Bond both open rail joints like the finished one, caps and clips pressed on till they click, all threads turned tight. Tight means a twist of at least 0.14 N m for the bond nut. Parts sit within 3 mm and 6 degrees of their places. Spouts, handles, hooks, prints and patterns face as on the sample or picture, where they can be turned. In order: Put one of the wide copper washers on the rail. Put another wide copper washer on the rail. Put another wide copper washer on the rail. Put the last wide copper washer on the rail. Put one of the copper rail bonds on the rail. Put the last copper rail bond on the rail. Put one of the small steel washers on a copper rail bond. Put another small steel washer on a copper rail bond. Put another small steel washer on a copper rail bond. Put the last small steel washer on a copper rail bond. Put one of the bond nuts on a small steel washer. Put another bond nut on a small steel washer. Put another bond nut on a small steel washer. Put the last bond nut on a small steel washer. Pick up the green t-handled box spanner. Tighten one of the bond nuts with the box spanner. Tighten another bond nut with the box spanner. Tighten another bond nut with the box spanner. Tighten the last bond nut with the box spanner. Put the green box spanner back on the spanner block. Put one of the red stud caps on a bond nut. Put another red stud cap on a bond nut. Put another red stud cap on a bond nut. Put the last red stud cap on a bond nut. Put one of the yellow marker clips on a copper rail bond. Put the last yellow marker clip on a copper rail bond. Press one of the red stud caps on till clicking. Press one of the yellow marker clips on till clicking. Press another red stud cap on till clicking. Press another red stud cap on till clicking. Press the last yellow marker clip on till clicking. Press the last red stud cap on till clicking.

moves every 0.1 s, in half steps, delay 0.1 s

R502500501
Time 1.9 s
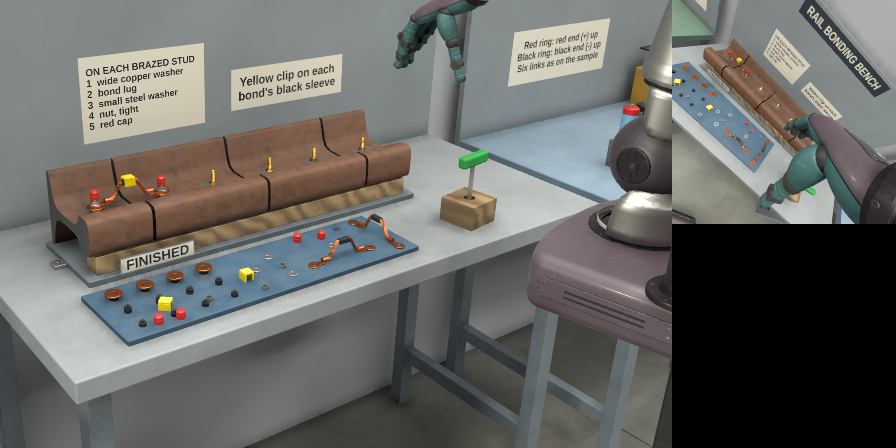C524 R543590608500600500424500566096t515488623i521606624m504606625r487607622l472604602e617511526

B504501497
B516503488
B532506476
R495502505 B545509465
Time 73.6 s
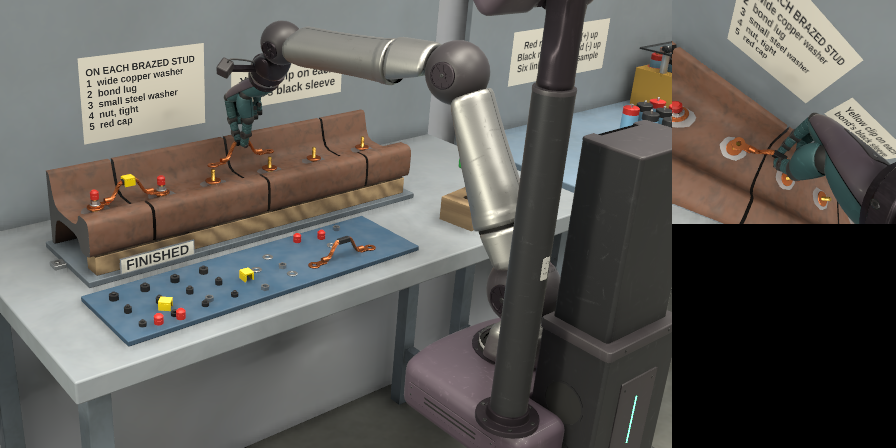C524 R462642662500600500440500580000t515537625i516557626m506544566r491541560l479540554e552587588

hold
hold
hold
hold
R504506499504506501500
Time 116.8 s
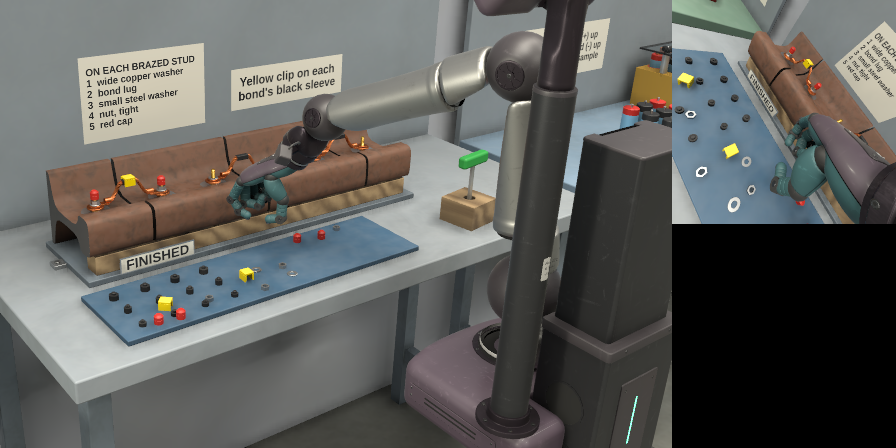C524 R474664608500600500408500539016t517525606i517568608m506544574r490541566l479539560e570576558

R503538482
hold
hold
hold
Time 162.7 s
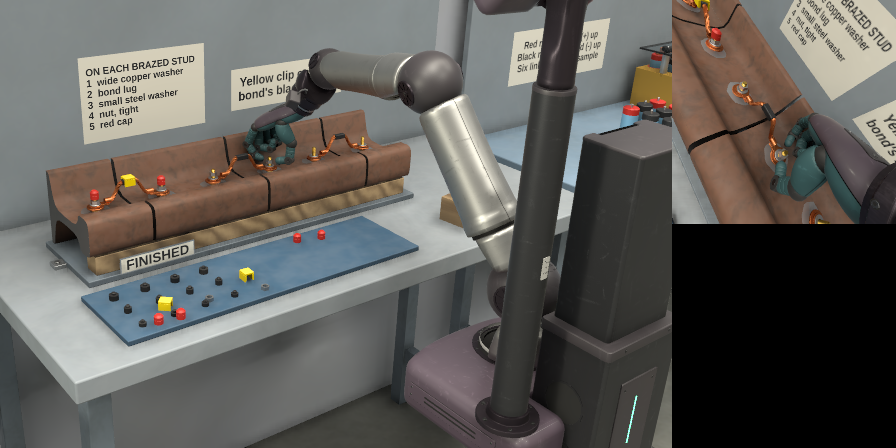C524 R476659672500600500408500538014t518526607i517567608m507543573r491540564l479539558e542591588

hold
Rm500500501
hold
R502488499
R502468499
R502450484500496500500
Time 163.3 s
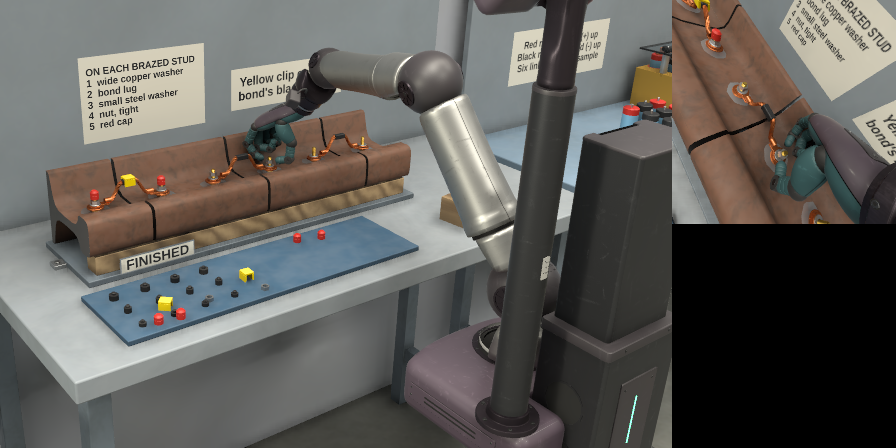C524 R476658672500600500408500538014t518526606i517567608m506543574r490540566l478539559e542591588

R504442457500494500500
R505450423500490500500
R507468392500490500500
R508488374500488500500
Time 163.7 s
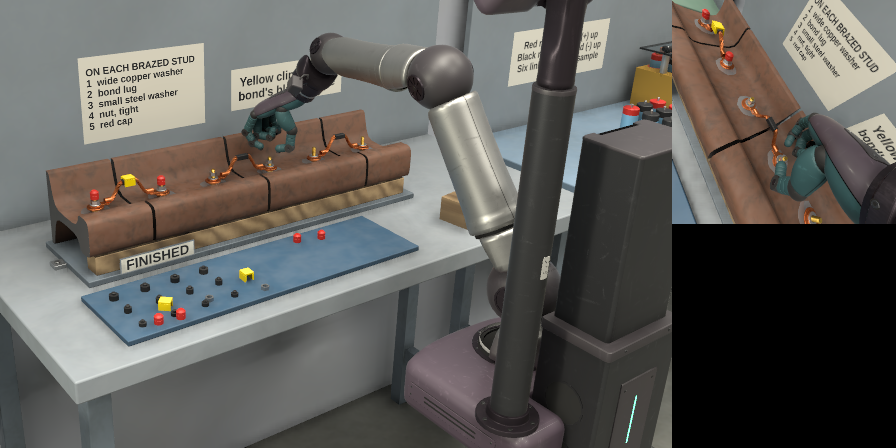C524 R476650664500600500406500535014t518526606i517567608m506543574r490540566l478539559e545588583

R509506365500488500500
R507516363500486500500
R507524363500486500500
R507528363500486500500
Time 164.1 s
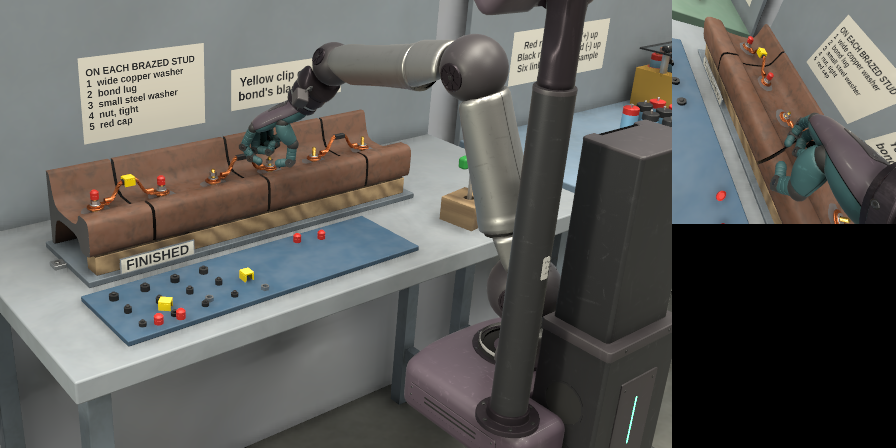C524 R477651642500600500404500528014t518526606i517567608m506543574r490540566l478539559e555580570

R509532363500486500500
R509536365500486500500
R508540367500486500500
R508542367498488499500
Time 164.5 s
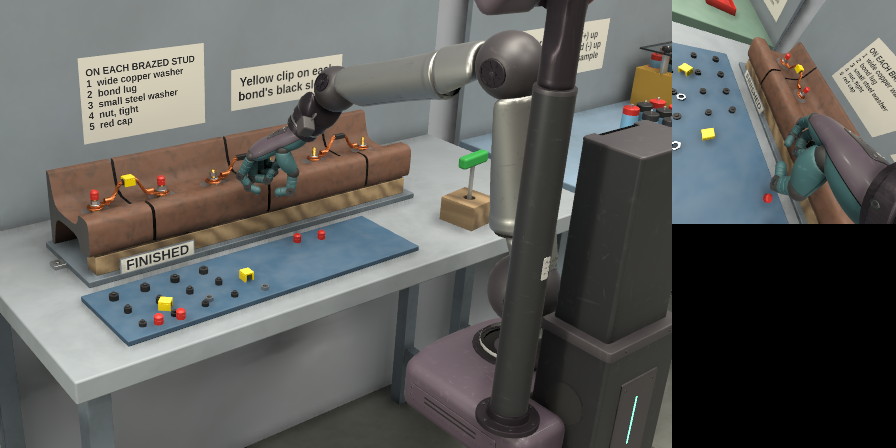C524 R478656620500600500402500521014t518526606i517567608m506543574r490540566l479539559e566577562

R508544367498488499500
R509546372500488500500
R508548376500486500500
R508548396500488500500
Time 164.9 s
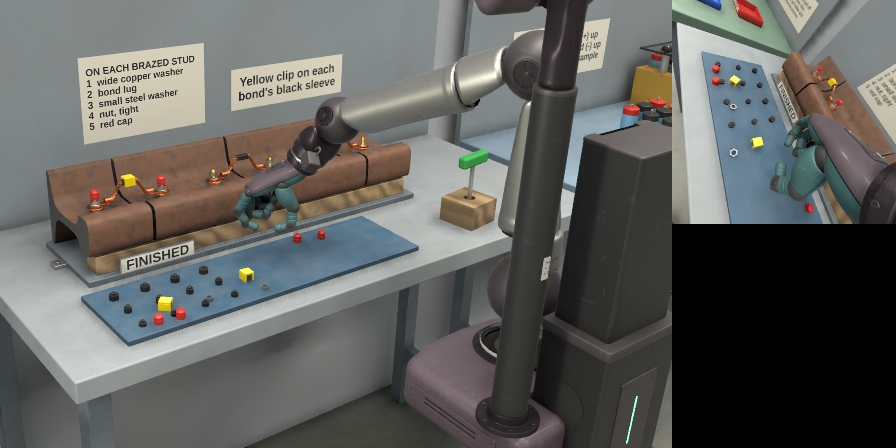C524 R479664598500600500401500514014t518526606i517567608m506543574r490540566l479539559e575575558

R506546427
R505536460
R503522482500498500500
hold
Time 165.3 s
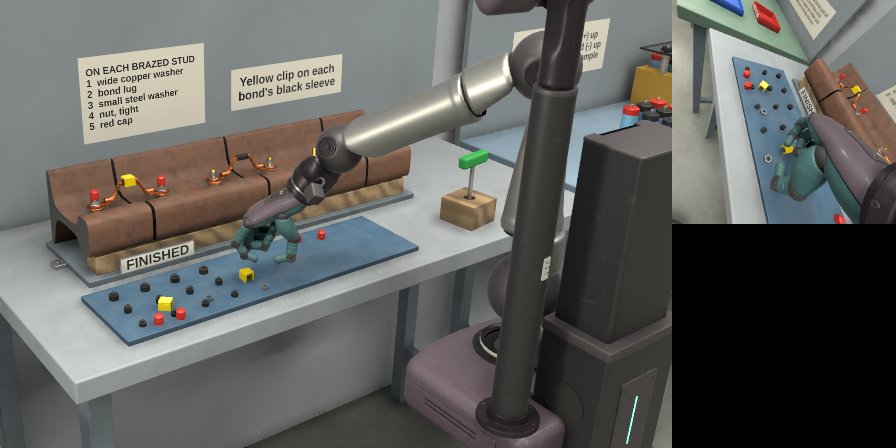C524 R479671586500600500400500509014t518526606i517567608m506543574r490540566l479539559e578575557

hold
hold
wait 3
R501514502498498499500
R501532502498496499500
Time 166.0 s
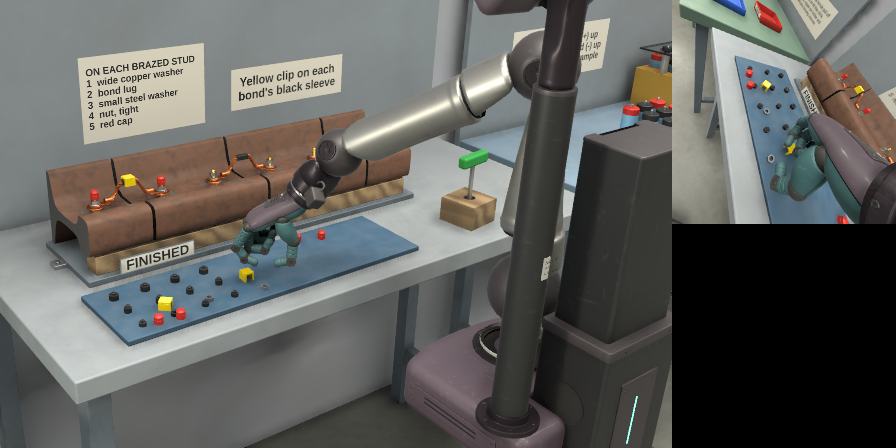C524 R479672585500600500400500509014t518526606i517567608m506543574r490540566l479539559e577575557

R501548502
R502552501499496502500
R504546501
R504534501
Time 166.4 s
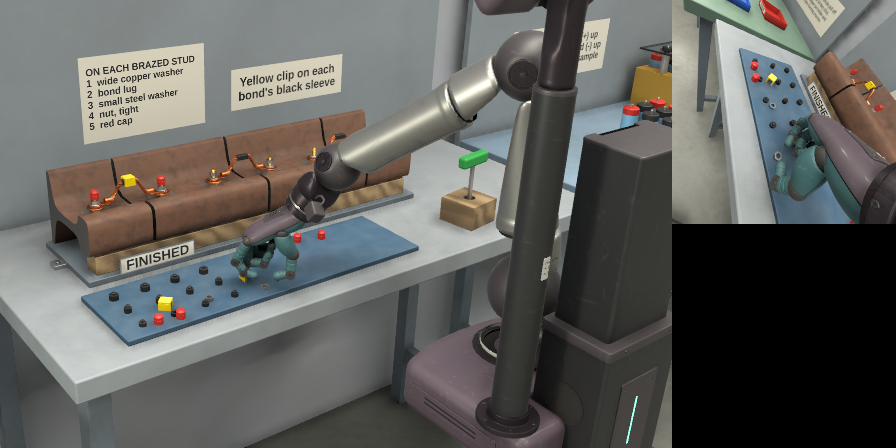C524 R479680586500600500400500506014t518526606i517567608m506543574r490540566l479539559e572576558

R504520501
hold
hold
hold
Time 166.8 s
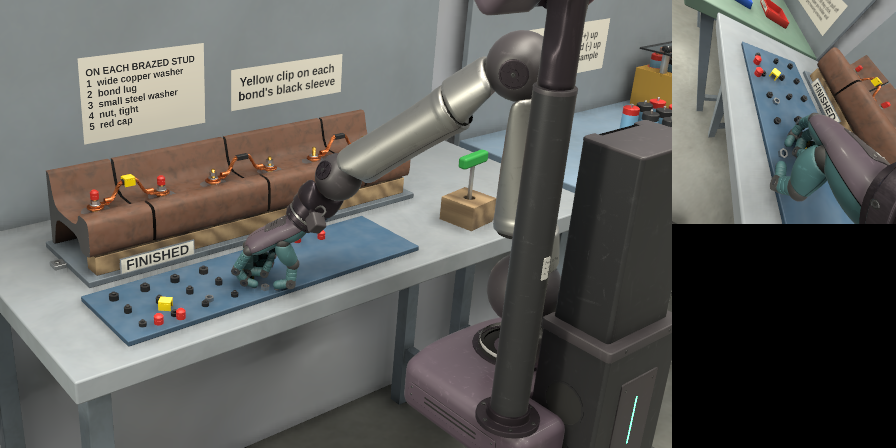C524 R479683586500600500400500506014t518526606i517567608m506543574r490540566l479539559e570576559

Rt500505500i501495500
hold
hold
Rt500502500i500495500
Rt500502500i500495500
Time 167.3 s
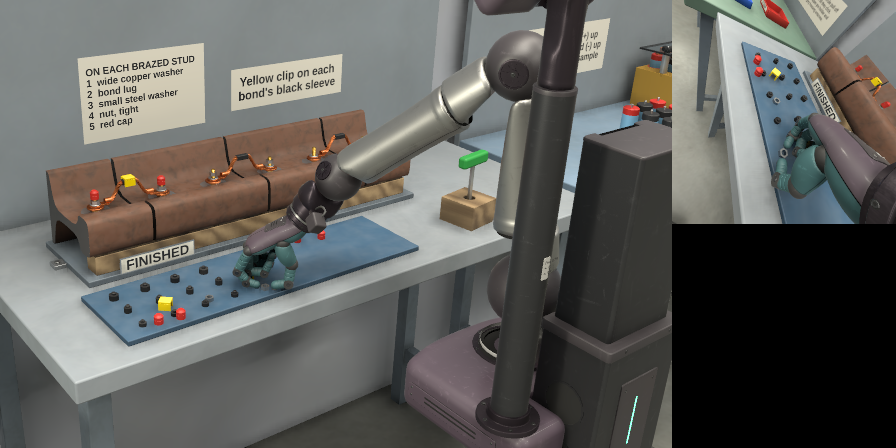C524 R479683586500600500400500506007t518531607i518563608m506543574r490540566l479539559e570576559

Rt500502500
Rt500503500
Rt500503500
Rt500499500i500499500
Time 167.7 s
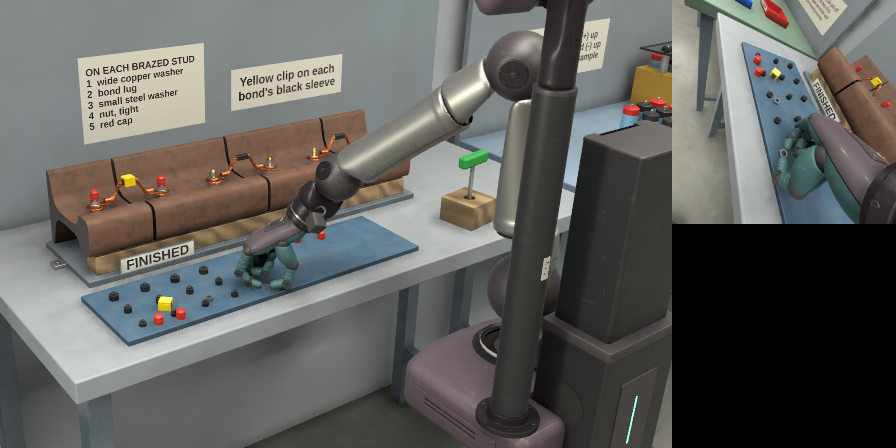C524 R479683586500600500400500506003t518533607i518560608m506543574r490540566l479539559e570576559

Rt500501498i500497498m500500498r500500499l500501499
Ri501496498m500500497r500500497l501500497
Rt501503498m500500497l501501497
Rm500500497r500500497
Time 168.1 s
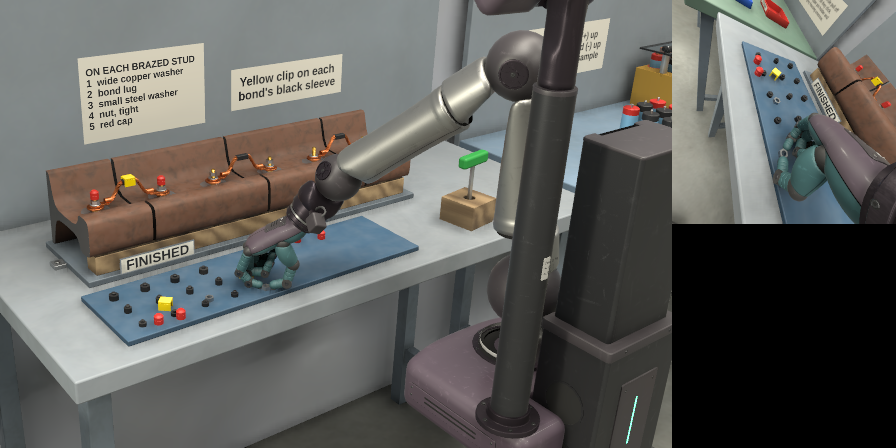C524 R479683586500600500400500506002t517534606i518559607m506543573r491540565l479539558e570576559

Rm500500497r500500497l500500498
Ri500497499m500500497l500500498
Rm500500497r500500497l500500498
Ri500496499m500500497l500501498
